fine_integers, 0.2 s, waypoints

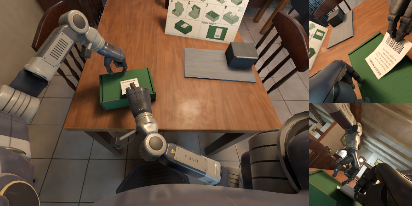R 418 27 876, 78 11 -62, 61 8 79, 0, tips 15 41 124, 23 52 125, 6 52 125, -10 43 56, -22 42 51. L 558 84 849, -6 12 -99, -7 99 12, 21, tips 15 -22 125, 15 -72 125, 6 -44 74, -10 -40 66, -21 -39 60. Base. Head -9 60. Camera 96 -10 1338, 49 -8 -87, -16 -99 0
41774,2736,87574,15787,18127,8819,0,1524,4090,12354,2306,5215,12504,609,5185,12461,-1012,4252,5588,-2181,4180,5119,55805,8448,84916,1061,-30768,-1861,2087,1488,-2181,12476,1499,-7152,12543,642,-4383,7445,-988,-4029,6630,-2136,-3912,5955,0,0,0,-1601,10519

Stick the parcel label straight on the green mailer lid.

41978,2803,88120,15798,18133,8819,0,1635,5132,11976,2181,4668,12281,547,4689,12151,-1061,4208,5625,-2110,4092,5201,55787,8728,84897,1205,-30764,-2117,2548,1479,-2171,12475,1330,-8017,12632,637,-4383,7454,-992,-4030,6632,-2068,-3912,5916,5,6,0,-1599,10514
